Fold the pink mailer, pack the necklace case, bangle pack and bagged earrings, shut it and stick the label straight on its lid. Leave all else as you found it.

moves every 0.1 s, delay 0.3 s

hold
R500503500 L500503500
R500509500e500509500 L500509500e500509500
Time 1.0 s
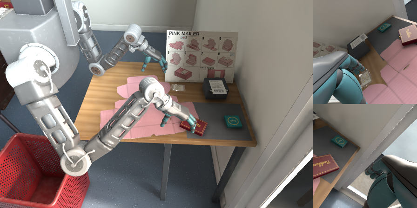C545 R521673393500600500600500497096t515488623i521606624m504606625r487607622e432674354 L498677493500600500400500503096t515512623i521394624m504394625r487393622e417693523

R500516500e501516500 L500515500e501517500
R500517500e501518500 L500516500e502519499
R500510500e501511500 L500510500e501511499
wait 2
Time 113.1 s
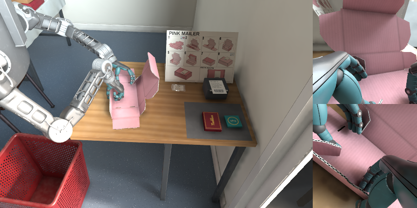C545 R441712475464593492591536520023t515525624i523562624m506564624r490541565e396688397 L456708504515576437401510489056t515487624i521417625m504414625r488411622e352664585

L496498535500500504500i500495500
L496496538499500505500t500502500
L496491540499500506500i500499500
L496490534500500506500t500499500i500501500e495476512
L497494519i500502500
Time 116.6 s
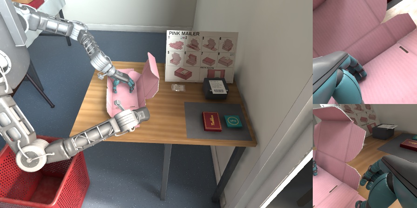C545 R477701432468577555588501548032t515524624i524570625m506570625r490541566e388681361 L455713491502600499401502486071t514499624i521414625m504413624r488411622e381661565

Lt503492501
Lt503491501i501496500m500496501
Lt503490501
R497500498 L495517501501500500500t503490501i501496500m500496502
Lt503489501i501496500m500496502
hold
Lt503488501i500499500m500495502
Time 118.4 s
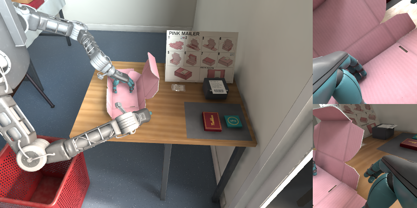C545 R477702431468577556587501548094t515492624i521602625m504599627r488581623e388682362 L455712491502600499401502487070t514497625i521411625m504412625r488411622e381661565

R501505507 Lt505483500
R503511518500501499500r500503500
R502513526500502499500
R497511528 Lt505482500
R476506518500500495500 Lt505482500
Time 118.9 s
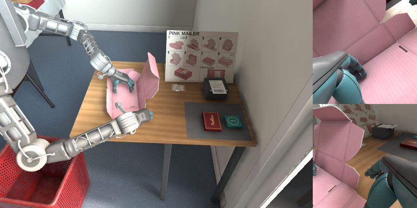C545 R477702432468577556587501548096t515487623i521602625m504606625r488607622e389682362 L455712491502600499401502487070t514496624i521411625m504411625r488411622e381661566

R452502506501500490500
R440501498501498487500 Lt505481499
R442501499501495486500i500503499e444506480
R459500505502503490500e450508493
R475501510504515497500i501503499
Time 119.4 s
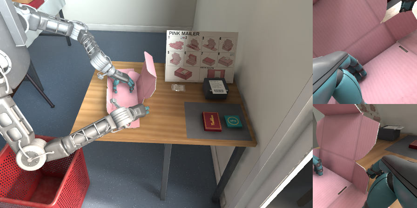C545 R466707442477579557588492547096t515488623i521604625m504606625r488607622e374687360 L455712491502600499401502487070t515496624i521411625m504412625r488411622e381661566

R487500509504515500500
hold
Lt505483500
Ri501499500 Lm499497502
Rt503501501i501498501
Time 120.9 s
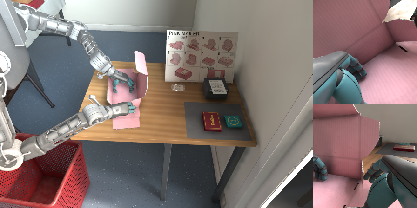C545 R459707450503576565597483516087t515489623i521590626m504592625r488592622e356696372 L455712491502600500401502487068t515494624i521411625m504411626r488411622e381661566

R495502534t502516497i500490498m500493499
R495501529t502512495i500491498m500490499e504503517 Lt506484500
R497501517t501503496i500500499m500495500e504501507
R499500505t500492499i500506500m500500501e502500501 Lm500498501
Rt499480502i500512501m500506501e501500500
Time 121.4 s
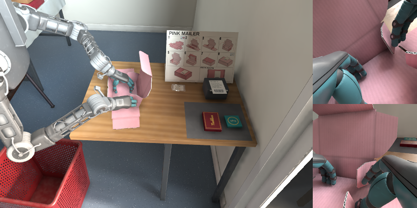C545 R459708464500576565598488514038t515527626i520575626m504586625r488590622e360699383 L455712491502600500401502487068t515494624i521411625m504411625r488411622e381661565

Rt499480502i501511501
Rm500504500 Lt505484501
Lm500498502
R499501499t500496500
Rt500496500i500502500m500501500
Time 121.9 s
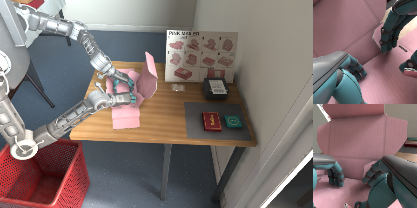C545 R459708468500576565598488514050t515518625i521581626m504585625r488589622e361699385 L455712491501600499401501487068t515495624i521411625m504411625r488411622e381661566

Lt503492500i500501500m500499501
Rt500496500i500502500 Lt501494500i500504500m500501500
Lt500491500i500506500m500503500
R498501498t500497500i500503500m500501500
R498501497t500495500i500505500m500503500r500502500 Lt501491500i500502500m500501500
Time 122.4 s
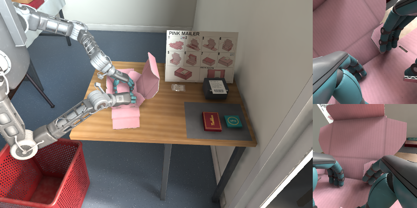C545 R459708468500576565598488514060t515511625i521584626m504587625r488589622e361699385 L455712491501600499401501487068t515495625i521412625m504412625r488411622e381661565

R499500490500500501500t500493500i500506500m500505500r500504500 Lt501493500i500501500m500500501
R500499481500500502500t500493500i500506500 Lt501494500i500499500m500499500
R502499470500500503500t500494499i499505499
R503498463499501505500 Lt501495501
R504494460499500507500 Li500498501m500499501
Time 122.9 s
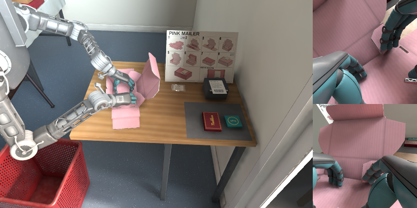C545 R459708467500576565598488514068t515506625i521589626m504590625r488590622e361699384 L456713491502600499401501486068t514497624i521415625m504414625r488411622e381661565

R504490460499500508500t501500500i501500500
R503490468499500506500i500499500 Lt501496500i500498500
R500495483i500499500
R498500496500500501500 Lt501496500
R498501500
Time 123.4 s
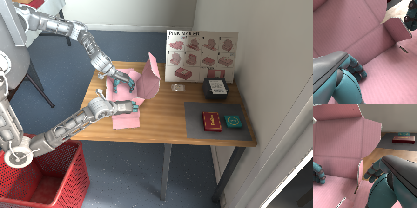C545 R462705449493577564599498514077t515500624i521593625m504592625r488592622e364696372 L456712491502600499401502486068t514497624i521415626m504414625r488411622e381661565

Lt501497501
Lm500499501
hold
R498502499
hold
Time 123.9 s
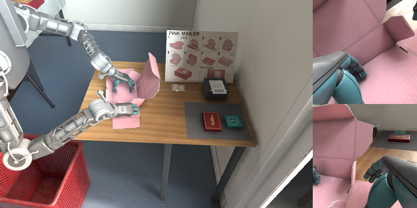C545 R462704445491577563599500514076t515501624i521592625m504592625r488592622e365695370 L456713491502600499401502486069t514497624i521414625m504414625r488411622e381661565

hold
hold
R497499482501498499500t500513500i500487500m500488500r500489500
R496497466501495496500
R496498467502489491500t500513500i500488500m500488500r500489500 Li500498500
R496499480503484486500t500511500i500488500m500488500r500488500
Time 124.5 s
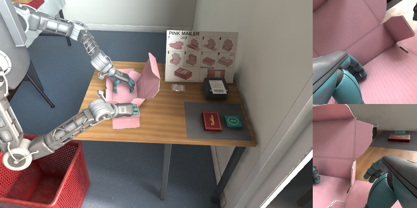C545 R462704445491577563599500514076t515501624i521592625m504592625r488592622e364694368 L456713491502600499401502486069t514498624i521414625m504414625r488411622e381661565

R498500488504481483500t500510500i500489500m500489500r500488500
R498501489504480482500t500509500i500495500m500495500r500495500
R498501489504480482500t500502500i500497500m500496500r500496500
R498500489503481482500t500502500
R498500489503481482500t500502499i500497499m500497499
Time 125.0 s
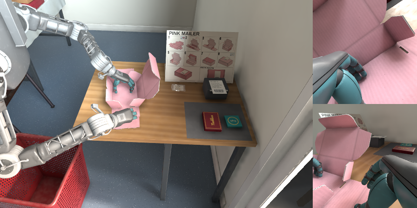C545 R462703433492576565592481534038t515519624i521572625m504573626r488574622e362690359 L456713491502600499401502486069t514498624i521413625m504414625r488411622e381661565

R498501489504480482500t500502500i500499500m500499500
R498501489504480482500t500504499i500497499m500499499
R498500489503480482500t500498500i500502500m500501500
R498500489503480483500t500499500i500501500
R498501489503480483500
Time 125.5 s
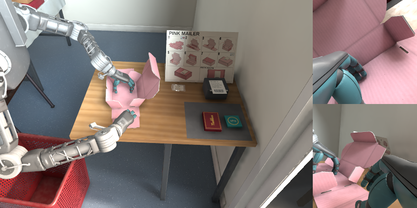C545 R462702427493573568564451560029t515524624i521569625m504569625r488570622e365689359 L456713491502600499401502486069t514498624i521413625m504414625r488411622e381661565

R498501489503480482500
R498501489503481482500
R498502491503482484500
R497505493502484487500
R497511499501490492500
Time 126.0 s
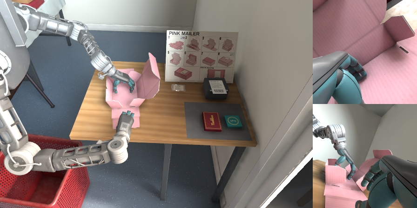C545 R462702422492571570520432571031t515524624i521570625m504569625r488570622e376688362 L456713491502600499401502486070t514498624i521413625m504414625r488411622e381661565

R497516505500496497500
R497513505500499499500
R497506502
hold
hold
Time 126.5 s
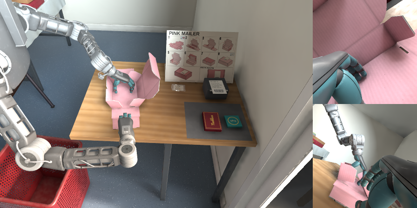C545 R462706420490570571491428569031t515524624i521570625m504569625r488570622e384686365 L456713491502600499401502486070t514498624i521413625m504414625r488411622e381661565

R499504501500500501500
R500507503
R500506503
hold
hold
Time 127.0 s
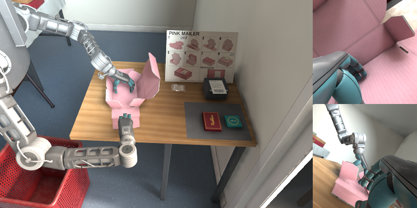C545 R462708421490570571490428569031t515524624i521570625m504569625r488570622e385686366 L456713491502600499401502486070t514498624i521413625m504414625r488411622e381661565

hold
hold
hold
R497500498
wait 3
R498502500
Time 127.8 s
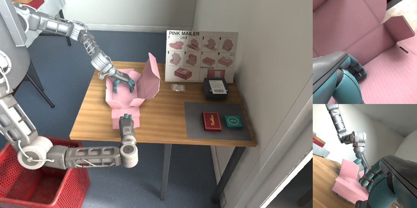C545 R462709422490570571491428569031t515524624i521570625m504569625r488570622e385686367 L456713491502600499401502486070t514498624i521413625m504414625r488411622e381661565

R498505500
R497507501
R497506502
R497504504
R497503507t499499501
R496502509t499498501
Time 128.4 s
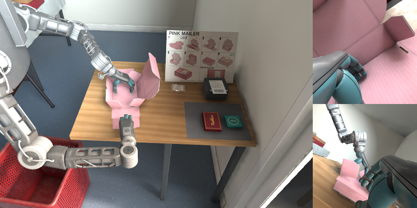C545 R462710422490570571491428569030t515524624i521570625m504569625r488570622e385687367 L456713491502600499401502486070t514498624i521413625m504414625r488411622e381661565

R496502511
R496502511t499496501
R496503509
R496504508
R496504507
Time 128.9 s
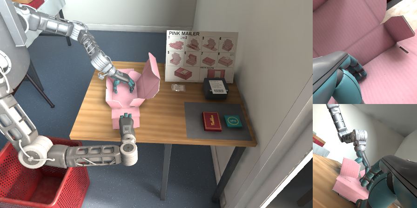C545 R462710425490570571491428569030t516525624i521570625m504569625r488570622e385687369 L456713490502600499401501486070t513498624i521413625m503414625r488411622e381661565

hold
R496504507t498501500
Rt498502500
hold
Rt498503500
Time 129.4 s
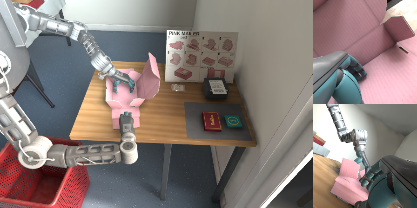C545 R462709426490570570491429570033t516522625i521570625m504569625r488570622e385688369 L456713490502600499401502486070t513498624i521413625m503414625r488411622e381661565

Rt498504500
R495503509
R495501512t498505499
Rt498506499
R496504510t498509499
R496504509t498512499
Rt498513498
Rt498514498
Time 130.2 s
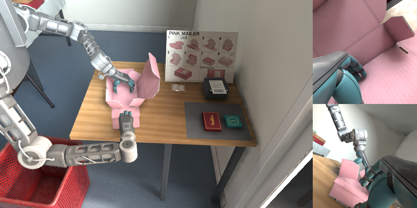C545 R462709427491571570491429570037t515518625i521570625m504569625r488570622e384688369 L456713490502600499401502486070t513498624i521413625m503414625r488411622e381661565

Rt499516497
Rt499517497
Rt499518497
Rt499518497
Rt499519496
R496504510t499520496
Rt499521496
R496502510t500522495
hold
R496500510t501523495
R496499510
R496498510t503523495
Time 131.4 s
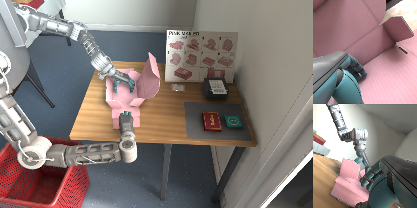C545 R462709427491571570491430571034t513520625i521570625m504569625r488570622e384688369 L456713490502600499401501486070t512498624i521412625m503414625r488411622e381661565

R496498510t503523495
R496498511t504523494
R495498512
R495497513t504522494
R495497513t504521495 Lt505495501
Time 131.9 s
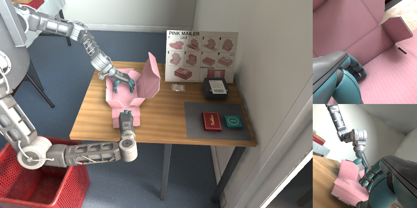C545 R462707427491571570491430571031t513523624i521570625m504569625r488570622e384688368 L456713490502600500401502486070t511498624i520412625m503414625r488411622e381661565

R494497514t505520495 Li501501500
R494498515 Lt506494501
R494499516
R493500518t504515496 Lt506494501
R492501518t504507499
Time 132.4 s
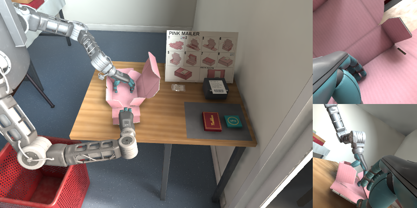C545 R462703428491571570491430571025t514529623i521570625m504569625r488570622e384687368 L456713490502600500401502486071t509499623i521412625m503414625r488411622e381661565

R492503513t503495503 Lt506495501
Rt502486506
R494506503t501480508 Li499500500
Rt498483504
R498500498t497488502
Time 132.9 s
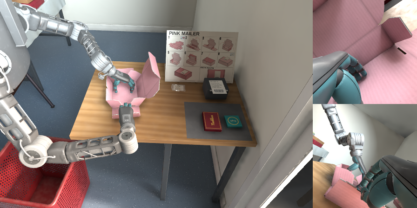C545 R461702433490570571491428569012t518543620i521570625m504569625r488570622e384688370 L456713491502600500401502486071t510498624i522412625m504414625r488411622e381661565

R499495493
R499491486
R500493479
R501499474
R501503471
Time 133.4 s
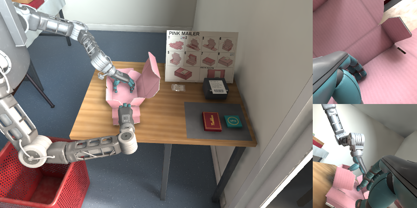C545 R461701432490569571491428569029t516525624i521570625m504569625r488570622e384688370 L456713491502600499401502487070t511498624i521412625m504413625r488411622e381661565

R501505472501500500500
R500504482
R499502493
hold
hold
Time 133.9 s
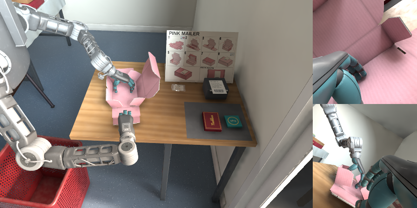C545 R463701419490569572491427568030t515525624i521570625m504569625r488570622e385686365 L456713491502600500401502487070t511498624i521412625m504413625r488411622e381661565

R498510504499500500500
R498519509499499500500
R498521512
R498517513499499500500
R497512513
R496507514
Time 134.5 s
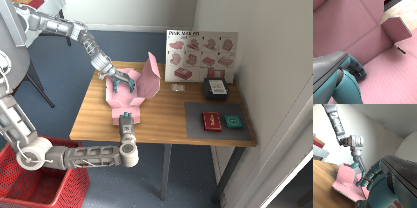C545 R463704420490569571490428569030t515525624i521570625m504569625r488570622e386686366 L456713491502600500401502487070t511498624i521412625m504413625r488411622e381661565

R495503515
R495502514
R496502508
hold
R498501500
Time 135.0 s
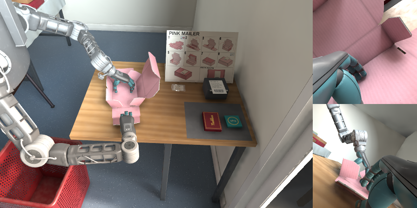C545 R462709429489570571489429569030t515525624i521570625m504569625r488570622e386688371 L456713491502600500401502487070t511498624i521412625m504413625r488411622e381661565

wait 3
R498501498t500505500i500497500m500496500r500494500
hold
R498501497t500505500i500496500m500496500r500494500
R498502497t500504500i500496500m500496500r500494500
R498502497t500504500m500496500r500494500
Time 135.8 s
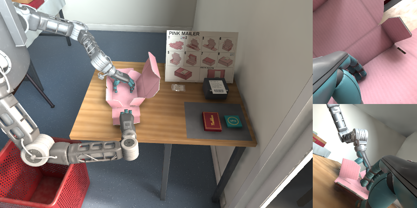C545 R462710430489570571489429569026t515527624i521568625m504568625r488567622e386688371 L456713491502600500401502487070t511498624i521412625m504413625r488411622e381661565

R498502497t500504500i500496500m500496500r500494500
R497501497t500504500i500496500m500496500r500494499
R497501497501500501500t500504500m500496500r500494500
R498502497t499504500i500496500m500495500r500494500
Rt500505500i500496500m500495500
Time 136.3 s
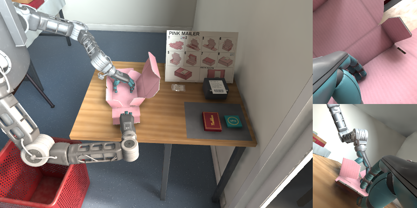C545 R462710429489570571489429569015t515532624i521563625m504562625r488559622e386688371 L456713491502600500401502487070t511498624i521412625m504413625r488411622e381661565

R498501498t500505500i500496500m500495500
Rt500500499i500496500m500495500r500499499
Ri500496500m500495500
Rt500499499i500496500m500500499
Ri500495500m500501499
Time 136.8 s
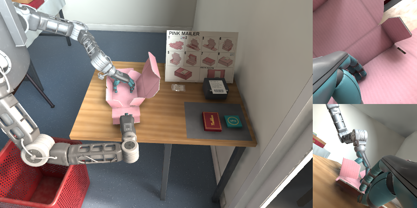C545 R462710428489569571490428568004t515537625i521557625m504555625r488553623e386688371 L456713491502600500401502487070t511498624i521412625m504413625r488411622e381661565

R497500499t500508498i500498499m500497499
R497497501t502518494i500493496m500493498r500498499
R497494504t503528488i499488493m500491496r500497499
R497493506498500500500t503527488i499487493m501491495
R497493506496500500500r501496498
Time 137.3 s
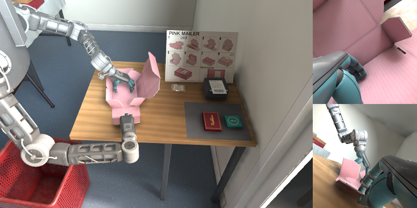C545 R462710428489569571490428568003t515535624i521553626m504554625r488552621e386688371 L456713491502600500401502487070t511498624i521412625m504413625r488411622e381661565

R497493508493500499500i499488495
R496494509490500499500t503525489
R496495510489500499500
R496496511489501499500e502496492
R496497512489501499500
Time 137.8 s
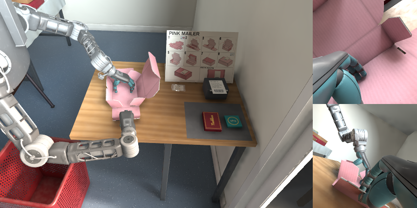C545 R462706431490574566489433574000t515539623i520552624m505552625r488552621e385687369 L456713491502600500401502487070t511498624i521412625m504413625r488411622e381661565

R496498512489500499500
R496499514489500499500
R496501514489500499500
R496502514489500499500
R496504513490501499500
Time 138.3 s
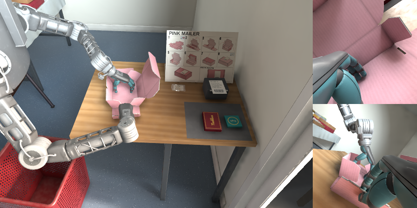C545 R461703435492586550487450585000t515539623i520552624m505552625r488552621e387685366 L456713491502600500401502487070t510498623i520412625m504413625r488411622e381661565

R496505510494501500500t503523490m500491495
hold
hold
hold
hold
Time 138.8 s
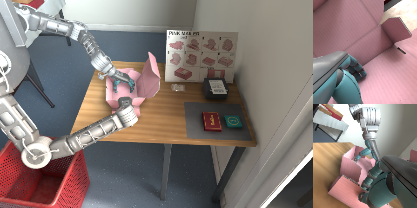C545 R461702440495593536486464592000t515540623i520552625m505552625r488553622e390683366 L456713491502600500401502487070t510498623i520412625m504413625r488411622e381661565

R497501500500500500500
hold
hold
hold
hold
R497501500500500500500t503522491m501490495r501493497
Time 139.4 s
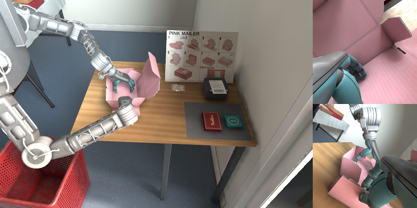C545 R460702440495593535486464592000t515540623i520552625m504552625r488553622e390683366 L456713491502600500401502487070t510498624i521412625m504413625r488411622e381661565

hold
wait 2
Rt503518493i500490495m499491495r501495497
Rt501507498i500496499m499497499r500498499
Rt500499500i500501500m500501500r500501500
Rt500497500i500503500m501503500r500503500
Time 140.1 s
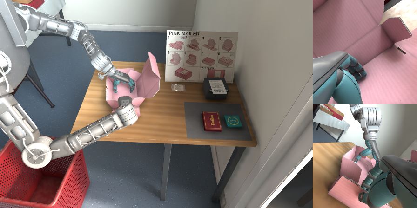C545 R460702440495593535485465592000t515540623i520552625m506552625r488553622e390683366 L456713491502600500401502487070t510498624i521412625m504413625r488411622e381661565

Rt500495500i500505500m501505500r500504500
Rt500484500i500517500m501512499r500517500
Rt501468500i500525501m500523500r500528500
Rt502458498i500533501m499534500r500534500
Rt501458495i501527500m499528501r500525500
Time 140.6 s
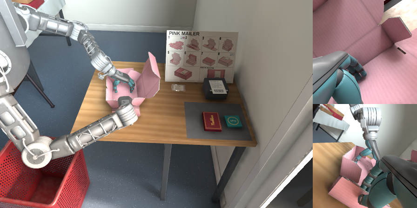C545 R460702440495593535486464592007t515534624i520556625m506556626r488557622e390683366 L456713491502600500401502487070t510498624i521412625m504413625r488411622e381661565

R498501499t500478497m499518500r500515499
Rt499501500m499508499
Rt499512503
Rt499511502
Rt500506501
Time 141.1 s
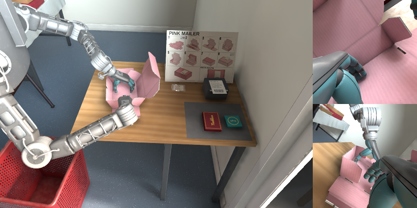C545 R460702440495593535486464592094t516485621i521594625m505593626r488595622e390683366 L456713491502600500401502487070t511498624i521412625m504413625r488411622e381661565

R498501499501500501500t500505501
R498505495506501501500
R498510490513501502500t500503501
R498511486517500503500
R499507486517500503500t500499500
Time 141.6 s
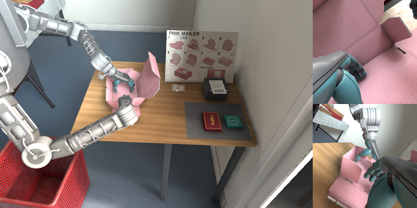C545 R461702439494592539486461591082t515498624i521595625m504596625r488596621e389684366 L456713491502600500401502487070t511498624i521412625m504413625r488411622e381661565

R499505488516500502500
R498505492514500502500
R497504498510500501500
R497502505505500501500
R496502509503500501500
